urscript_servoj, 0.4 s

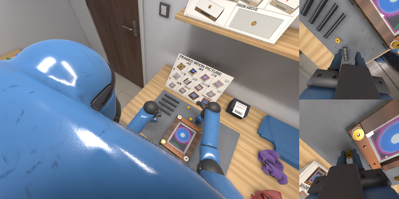R joints -24 23 71 0 -93 131, 536 -16 57, 2 0 -100, -96 29 -2, 23. L joints 1 -24 133 -1 -97 -49, 325 223 119, 21 2 -98, -72 -67 -17, 42. Torso joints 732. Base. Camera 80 46 862, 38 35 -86, 68 -74 0
servoj([-0.4159, 0.3940, 1.2459, -0.0047, -1.6188, 2.2838]) # right
rq_move(194) # right
servoj([0.0163, -0.4221, 2.3209, -0.0161, -1.6849, -0.8495]) # left
rq_move(142) # left
set_torso([0.732])
set_base([0.000, 0.000, 0.0000])

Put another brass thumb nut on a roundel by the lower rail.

servoj([-0.4325, 0.2254, 1.6715, -0.0053, -1.7960, 1.6712]) # right
rq_move(207) # right
servoj([0.0881, -0.2806, 2.1818, -0.0046, -1.7789, -0.2808]) # left
set_base([0.000, 0.000, 0.0002])
